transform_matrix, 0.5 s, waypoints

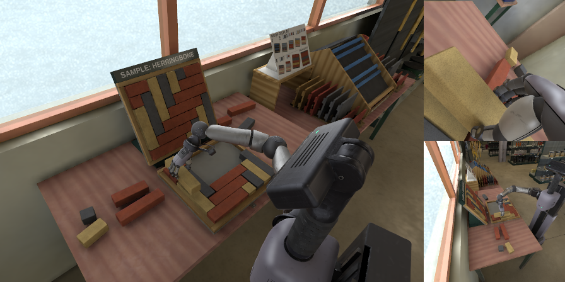R 541 -188 918, 0 0 -100, 31 95 0, 43, tips 12 11 105, 17 67 105, 3 67 106, -10 67 102. Base. Camera 100 357 1720, 37 -65 -66, -84 -54 6
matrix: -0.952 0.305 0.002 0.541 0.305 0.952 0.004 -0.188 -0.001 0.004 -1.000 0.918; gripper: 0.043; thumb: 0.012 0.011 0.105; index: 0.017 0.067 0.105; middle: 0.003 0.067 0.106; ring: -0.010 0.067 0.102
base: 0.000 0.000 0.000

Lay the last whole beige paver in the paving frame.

matrix: -0.966 0.259 -0.001 0.531 0.259 0.966 0.002 -0.319 0.001 0.002 -1.000 0.921; gripper: 0.028; thumb: 0.013 0.043 0.096; index: 0.017 0.049 0.102; middle: 0.003 0.057 0.103; ring: -0.010 0.063 0.102
